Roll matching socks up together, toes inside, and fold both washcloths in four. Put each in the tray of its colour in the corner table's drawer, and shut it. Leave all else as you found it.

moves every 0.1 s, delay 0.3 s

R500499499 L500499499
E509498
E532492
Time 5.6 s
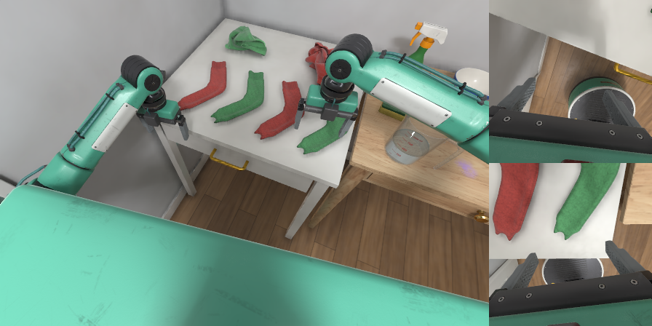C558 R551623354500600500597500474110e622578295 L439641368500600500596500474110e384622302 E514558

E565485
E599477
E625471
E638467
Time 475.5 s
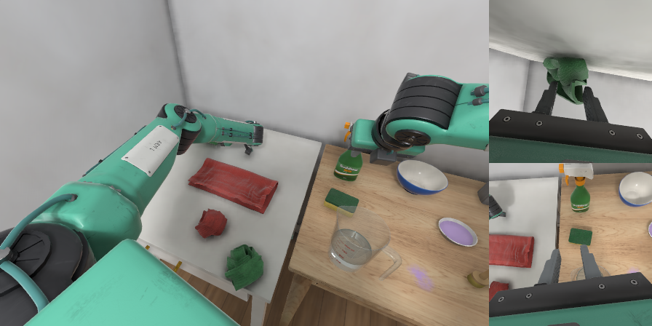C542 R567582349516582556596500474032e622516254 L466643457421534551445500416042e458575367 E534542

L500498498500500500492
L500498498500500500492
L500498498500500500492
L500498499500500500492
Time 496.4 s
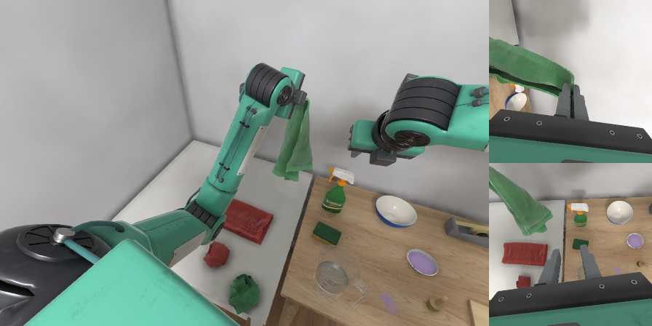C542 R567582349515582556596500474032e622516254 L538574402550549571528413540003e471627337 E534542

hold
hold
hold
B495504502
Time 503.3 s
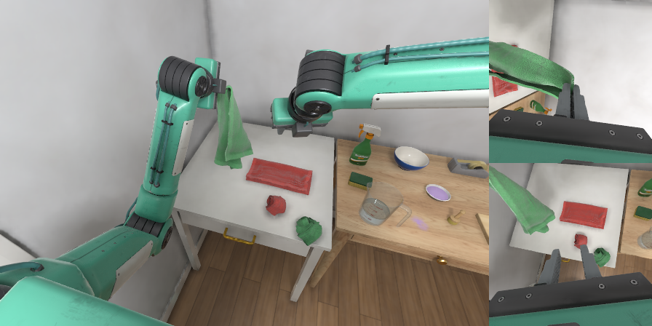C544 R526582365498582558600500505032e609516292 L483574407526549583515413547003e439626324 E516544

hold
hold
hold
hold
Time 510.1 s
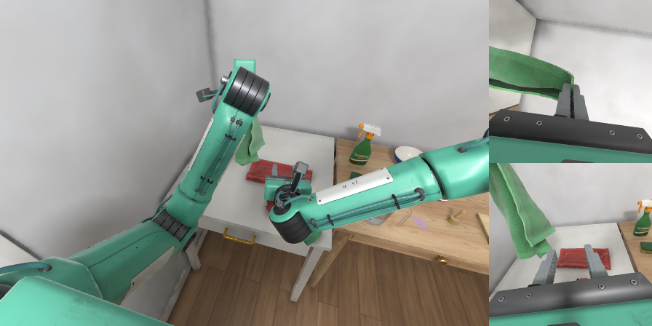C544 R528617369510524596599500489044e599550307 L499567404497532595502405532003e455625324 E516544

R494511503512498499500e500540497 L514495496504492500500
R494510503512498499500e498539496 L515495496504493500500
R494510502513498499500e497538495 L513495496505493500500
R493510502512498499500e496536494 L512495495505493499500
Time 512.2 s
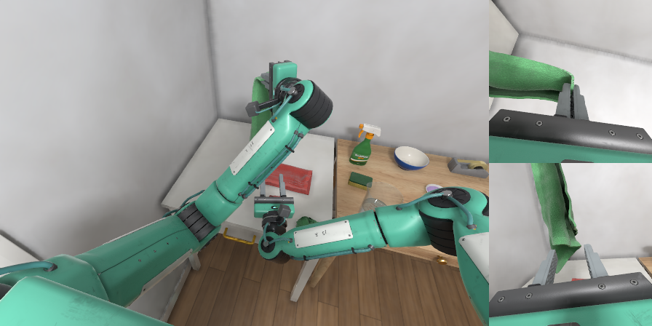C544 R521630373504479598600500496044e593587304 L512564401470517594495401516003e470620323 E516544

R500499499
hold
hold
hold
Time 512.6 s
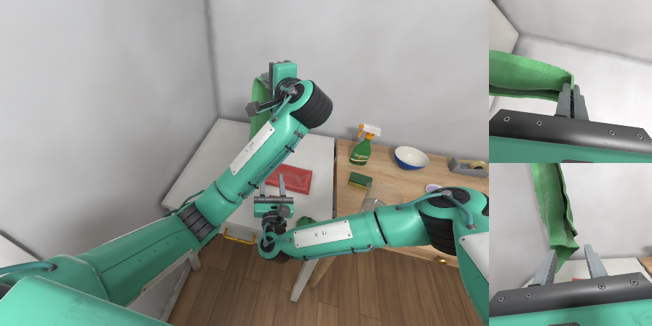C544 R521630373504479598600500496044e593587304 L512564401470517594495401516003e469620323 E516544

hold
hold
hold
hold
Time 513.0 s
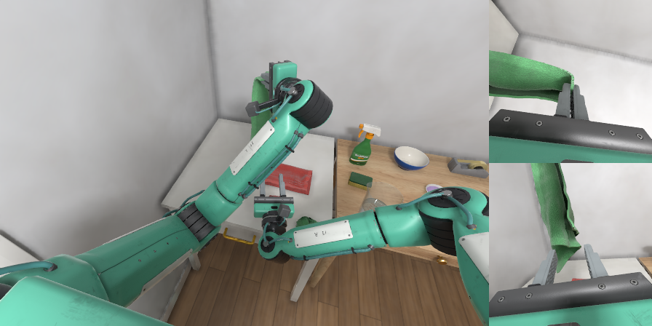C544 R521630373504479598600500496044e593587304 L512564401470517594495401516003e470620323 E516544

hold
hold
hold
hold
hold
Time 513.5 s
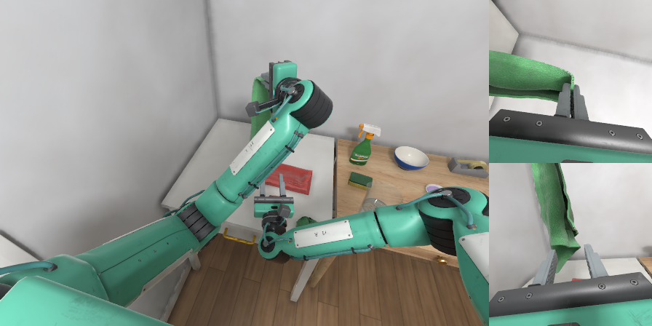C544 R521630373504479598600500496044e593587304 L512564401470517594495401516003e470620323 E516544

R500497501500500500484
R501496503
R503494506
R504493509
R505490512
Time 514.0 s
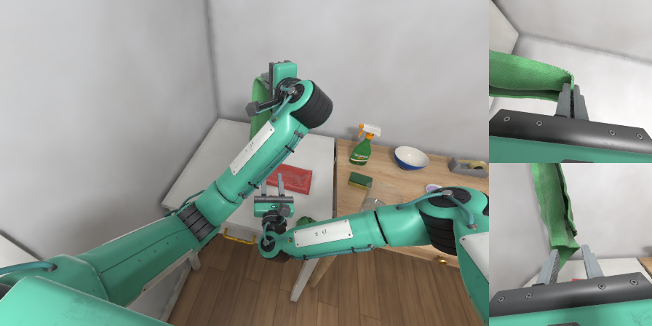C544 R521629374504479598600500496028e593587304 L512564401470517594495401516003e470620323 E516544

R505489513
R504490512e501491502
R503491510e499491503
R502493507
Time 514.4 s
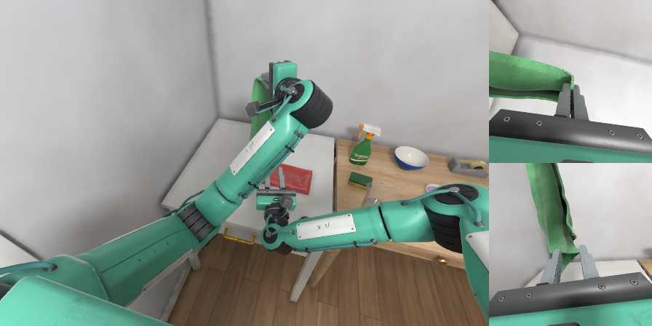C544 R523626379504479598600500496028e594585304 L512564401470517594495401516003e469620323 E516544

R502495504
hold
R500498500
hold
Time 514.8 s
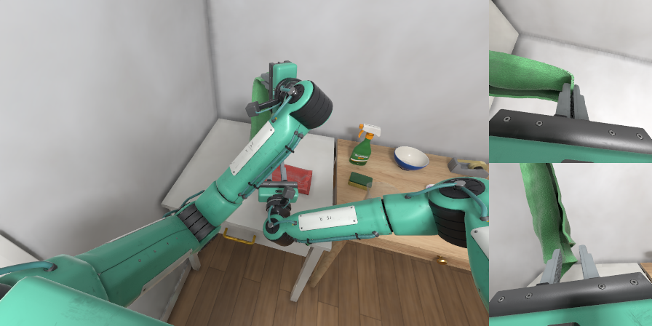C544 R525624383504480598600500496028e595582305 L512564401470517594495401516003e469620323 E516544

hold
R500499501
R500498503
R500498506
R499497509
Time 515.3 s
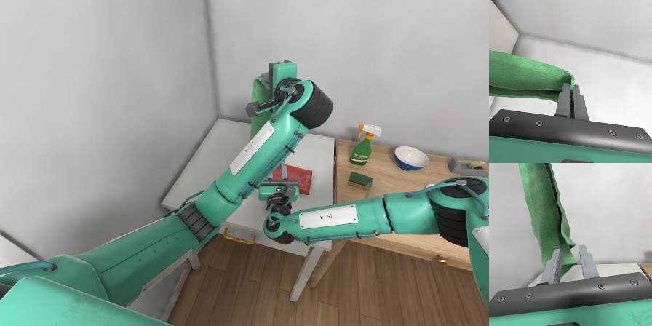C544 R525623383504479598600500496028e595582305 L512564401470517594495401516003e469620323 E516544

R499497511
R499496512
R500497512e494497503
R500497510
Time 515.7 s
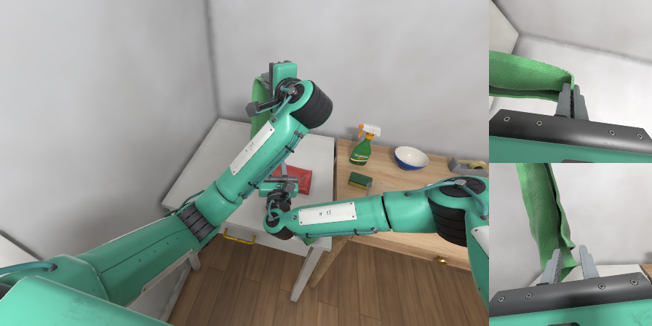C544 R525623387504479598600500496028e595581305 L512564401470517594495401516003e469620323 E516544

R500497507
R500498504
hold
hold
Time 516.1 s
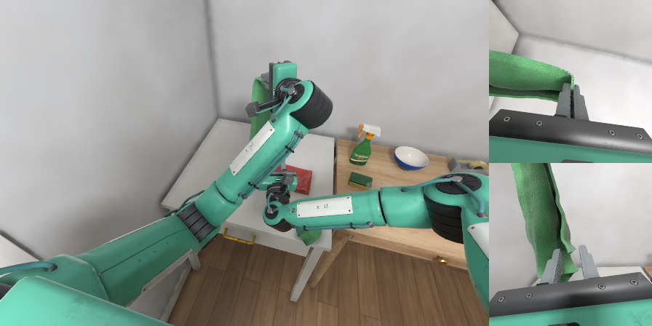C544 R525622392504479598600500496028e593580306 L512564401470517594495401516003e469620323 E516544

hold
hold
hold
hold
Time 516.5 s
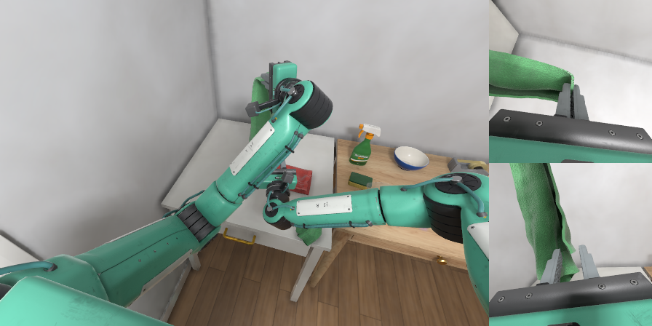C544 R525621393504479598600500496028e593580306 L512564401470517594495401516003e469620323 E516544

hold
hold
hold
hold
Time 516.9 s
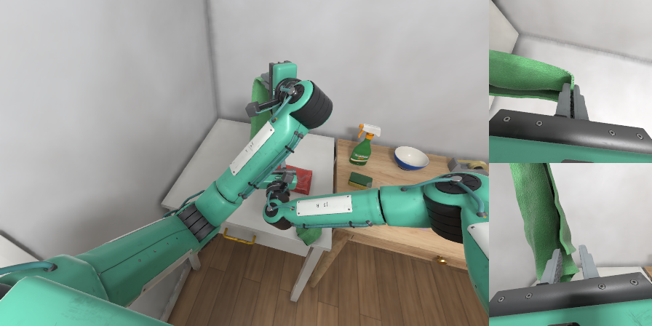C544 R525621393504479598600500496028e593580306 L512564401470517594495401516003e469620323 E516544

R500499500501500500472
R500498501
R499498501500500500500
R499498501
hold
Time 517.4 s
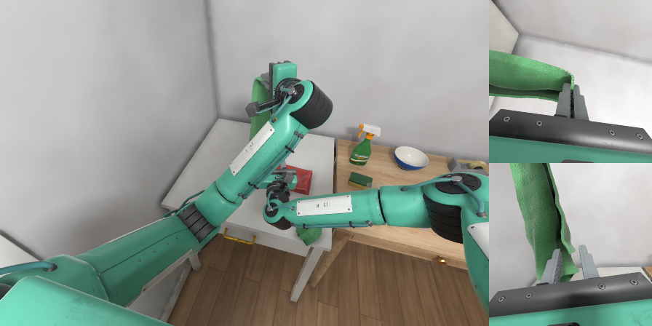C544 R525621393504479598600500496020e593581306 L512564401470517594495401516003e469620323 E516544

hold
hold
hold
hold
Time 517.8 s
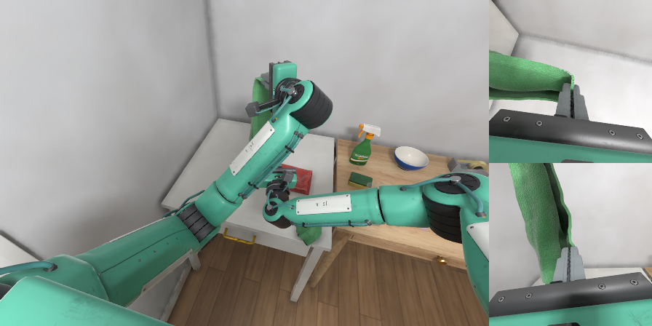C544 R525621394504479598600500496002e592580307 L512564401470517594495401516003e469620323 E516544

hold
R500499499
hold
hold
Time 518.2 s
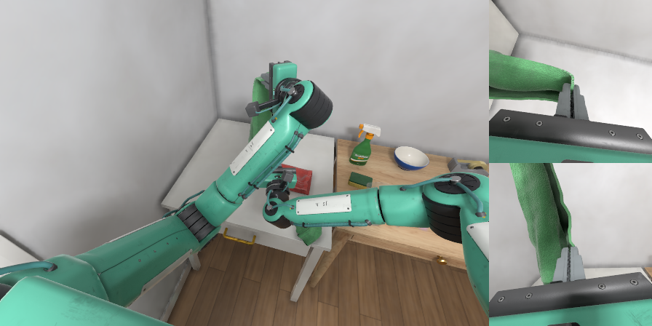C544 R525621394504479598600500496002e592580307 L512564401470517594495401516003e469620323 E516544

hold
hold
hold
hold
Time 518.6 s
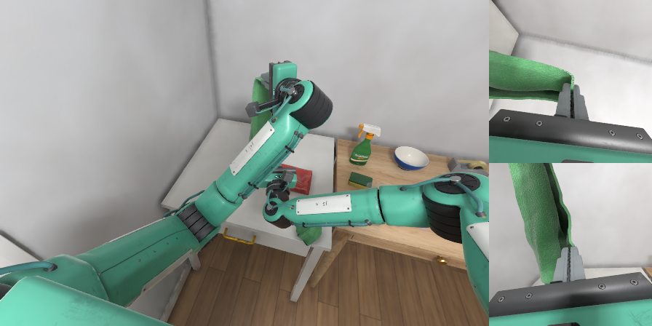C544 R525621394504479598600500496002e592580306 L512564401470517594495401516003e469620323 E516544

hold
hold
hold
hold
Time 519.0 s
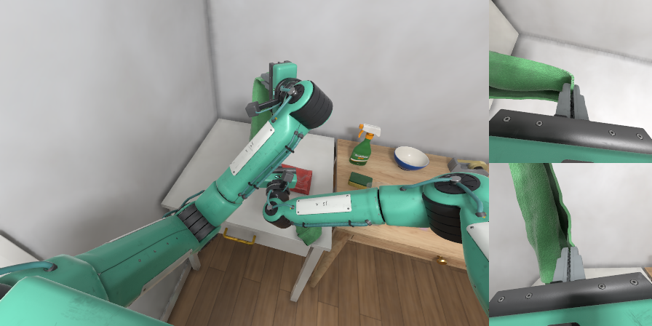C544 R525621394504479598600500496002e592580306 L512564401470517594495401516003e469620323 E516544

hold
hold
hold
hold
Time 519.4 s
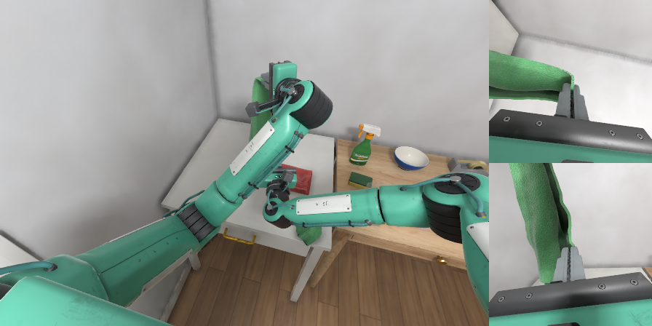C544 R525621394504479598600500496002e592580306 L512564401470517594495401516003e469620323 E516544

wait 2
R498498498500500499500 L496499498500501500500
R497497496499499497500 L492498498499502500500
R496495495498499494500 L486498498499503500500
R495494494498499492500 L482499497499503500500
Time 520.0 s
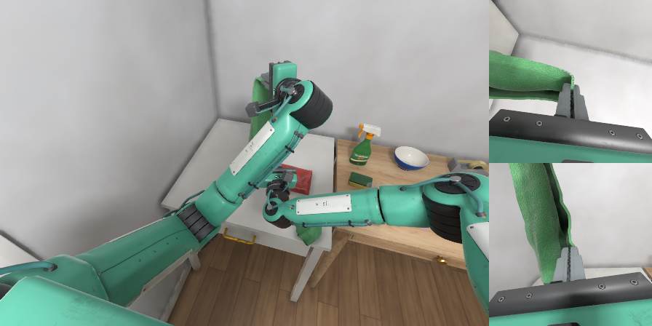C544 R525621394504479598600500496002e592580306 L512564401470517594495401516003e469620323 E516544

R494493493498498490500e501485503 L477500496499504500500
R493492491497498489500e502482503 L474499496498505500500
R492491491496498489500e501482503 L472500497497505500500
R492492491496498489500e500482503 L472501497498505500500
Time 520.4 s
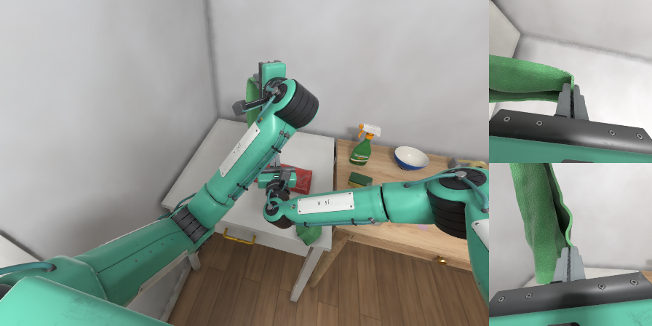C544 R523620392501482598600490497002e593578307 L506564401474519595496402519003e466622323 E516544

R493493492497498488500 L473502496498506500500
R492494491497498488500 L474504496498506500500e476508497
R492493491497498488500e503490500 L474504496498505499500e476507496
R493493491497498488500e507496498 L474506496497505499500e476507495
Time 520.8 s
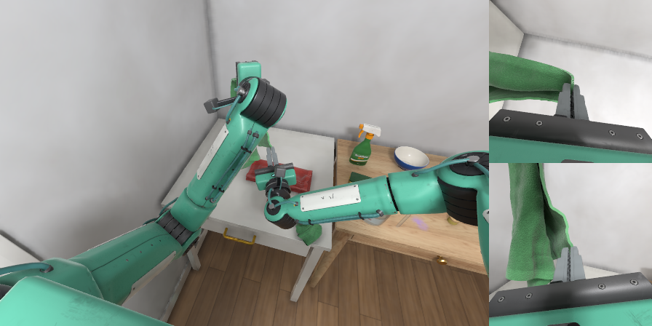C544 R520617389495488599597474502002e594570308 L495565400482522596497403522003e457626322 E516544

R494495491496498489500 L475507495497506500500
R493495491496497489500 L476508495497506500500
R492496491497497488500 L476510495498505500500
R492496491497498488500 L475511495498505500500
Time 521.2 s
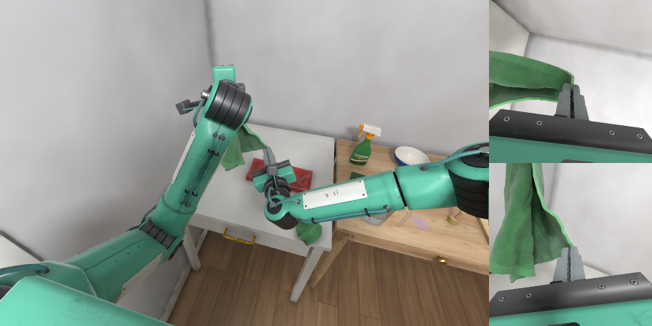C544 R517614386491494599590458506002e595565308 L484567399490526596499404526003e447629321 E516544

R492497491497498488500 L476512495497505500500
R493497492497498489500e493483503 L479512495497505500500e475507489
R496498494498499493500 L487508496
R499499497
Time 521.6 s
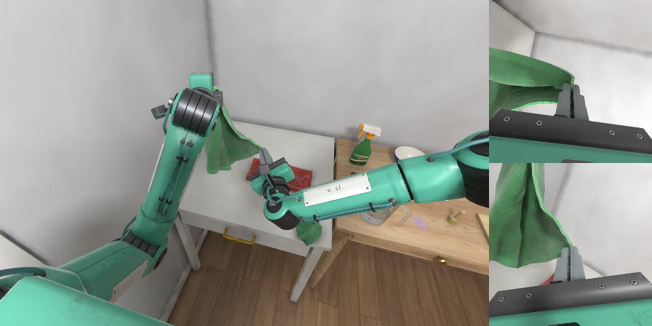C544 R514613382487501599582444512002e595559309 L473572397498529596501404529003e436634316 E516544

L501499499500501500500
hold
hold
L500498498
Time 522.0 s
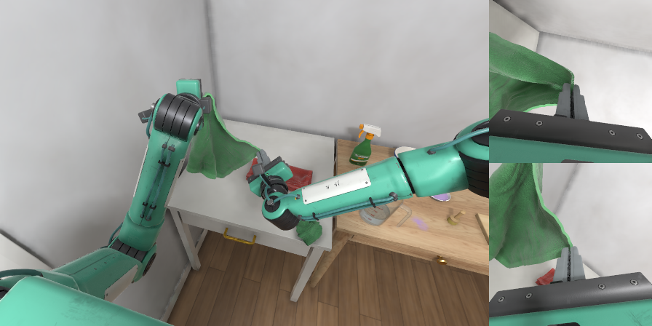C544 R512613381486505599576437515002e593554310 L469575397502531595502405531003e430636313 E516544

hold
L502498498
R501498498
hold
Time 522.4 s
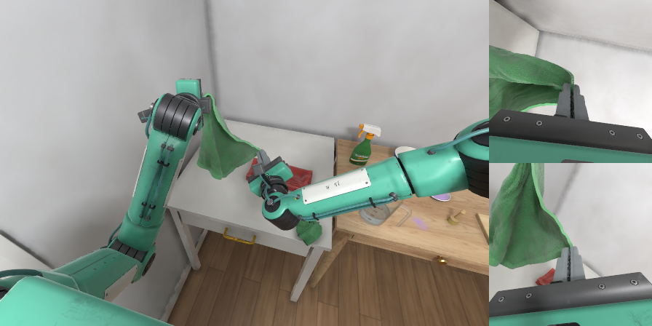C544 R512613381486505599576437515002e593554310 L469575397503531595503405531003e429636313 E516544

hold
hold
hold
L501498498e514504497
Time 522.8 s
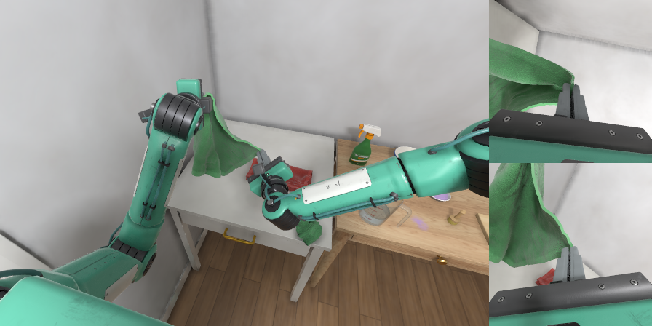C544 R512613381486505599577437515002e593554309 L469575397502531595503405531003e430636313 E516544

Le529508493
Le536509490
Le537507490
Le537505490
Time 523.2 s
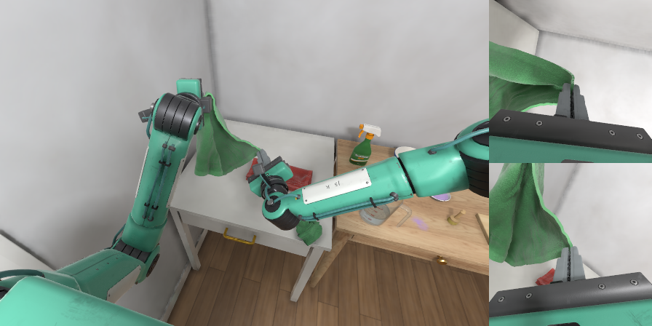C544 R513613381486505599576437515002e593554309 L469575397503531595502405531003e432636312 E516544

Le526503493
hold
hold
hold
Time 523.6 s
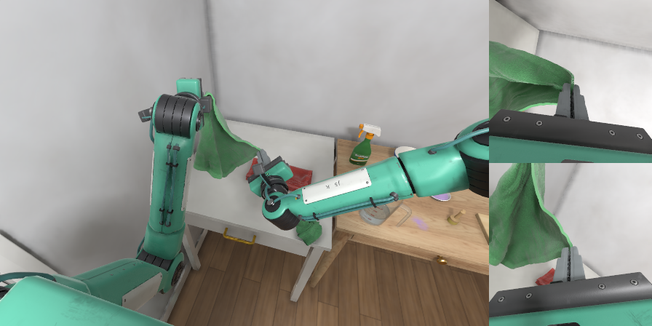C544 R512613381486505599577437515002e593554310 L469575397503532595503405532003e447639308 E516544

hold
hold
hold
hold
